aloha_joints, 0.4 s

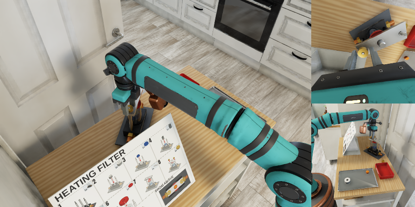R joints -26 15 72 0 93 168, 735 325 187, 0 0 -100, 61 -79 0, 38. Camera 154 507 893, 59 -30 -75, -45 -89 0
[-0.451, 0.265, 1.255, -0.004, 1.620, 2.938, 0.35]

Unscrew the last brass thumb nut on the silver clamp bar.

[-0.451, 0.267, 1.252, -0.005, 1.623, 2.817, 0.00]
